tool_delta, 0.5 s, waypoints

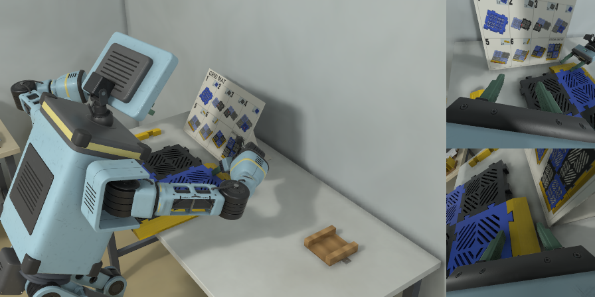R -31 1147 1755, -52 67 52, 82 23 53, 66. L -319 987 1994, 81 57 11, 13 1 -99, 66. Base. Camera 1978, -1 51 86, 100 3 0

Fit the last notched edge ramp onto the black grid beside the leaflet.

R500499482 L504503481502490496500 B500500500
